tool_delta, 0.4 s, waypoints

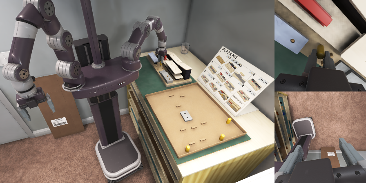R -450 567 503, 0 100 0, -88 0 -48, 94. L 202 831 1359, 0 100 0, 72 0 -69, 20. Base. Camera 919, -1 66 75, 100 2 0

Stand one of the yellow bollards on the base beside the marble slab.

R500500500 L499501510501499500480 B500500500
